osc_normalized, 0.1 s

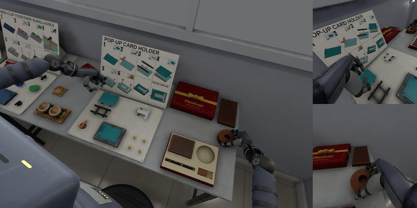R 600 -362 31, 17 61 -77, 96 -26 1, 54, tips 15 -1 126, 15 92 127, 6 43 67, -10 40 60, -21 40 54. L 501 301 140, -14 -41 -90, -94 34 0, 9, tips 17 -30 107, 17 -64 108, 7 -43 74, -10 -40 66, -22 -39 59. Base. Camera 135 -165 785, 53 22 -82, 44 -90 4

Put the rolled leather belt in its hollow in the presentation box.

[-0.002, -0.001, 0.012, 0.000, 0.000, 0.000, 0.20, 0.000, 0.000, 0.000, 0.000, 0.000, 0.000, 0.000, 0.000, 0.000, 0.000, 0.006, -0.009, 0.000, 0.000, 0.000, 0.000, 0.000, 0.000, 0.000, 0.000, 0.000, 0.81, 0.000, 0.000, 0.000, 0.000, 0.000, 0.000, 0.000, 0.000, 0.000, 0.000, 0.000, 0.000, 0.000, 0.000, 0.000, 0.000, 0.000, 0.000]
